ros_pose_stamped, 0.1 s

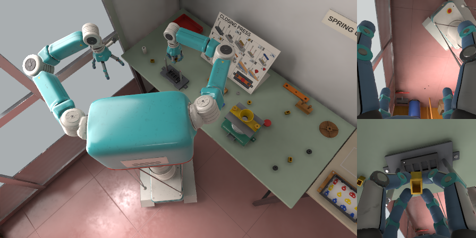R 501 -168 155, -1 -1 -100, -95 31 1, 23, tips 0 -19 122, 17 0 123, 0 18 123, -17 0 123. L 382 172 315, 0 0 -100, 0 -100 0, 126, tips 0 73 123, 73 0 123, 0 -73 123, -73 0 123. Base. Camera -359 -179 1258, 40 2 -92, -8 -99 -6
right_pose: {position: {x: 0.5009, y: -0.1679, z: 0.1549}, orientation: {x: 0.589, y: -0.808, z: -0.001, w: 0.006}}
right_gripper: {position: 0.0232}
right_thumb: {thumb_x: 0.0000, thumb_y: -0.0187, thumb_z: 0.1223}
right_index: {index_x: 0.0175, index_y: 0.0000, index_z: 0.1227}
right_middle: {middle_x: 0.0000, middle_y: 0.0179, middle_z: 0.1227}
right_ring: {ring_x: -0.0171, ring_y: 0.0000, ring_z: 0.1226}
left_pose: {position: {x: 0.3823, y: 0.1716, z: 0.3148}, orientation: {x: 1.000, y: 0.000, z: -0.001, w: 0.000}}
left_gripper: {position: 0.1261}
left_thumb: {thumb_x: 0.0000, thumb_y: 0.0727, thumb_z: 0.1231}
left_index: {index_x: 0.0728, index_y: 0.0000, index_z: 0.1231}
left_middle: {middle_x: 0.0000, middle_y: -0.0728, middle_z: 0.1231}
left_ring: {ring_x: -0.0728, ring_y: 0.0000, ring_z: 0.1231}
base: {forward: 0.0000, left: 0.0000, turn_left: 0.000}

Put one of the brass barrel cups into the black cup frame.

right_pose: {position: {x: 0.4849, y: -0.1545, z: 0.1677}, orientation: {x: 0.644, y: -0.765, z: -0.001, w: 0.001}}
right_gripper: {position: 0.0086}
right_thumb: {thumb_x: 0.0000, thumb_y: -0.0143, thumb_z: 0.1203}
right_index: {index_x: 0.0099, index_y: 0.0000, index_z: 0.1200}
right_middle: {middle_x: 0.0000, middle_y: 0.0108, middle_z: 0.1198}
right_ring: {ring_x: -0.0103, ring_y: 0.0000, ring_z: 0.1198}
base: {forward: 0.0001, left: 0.0000, turn_left: 0.000}
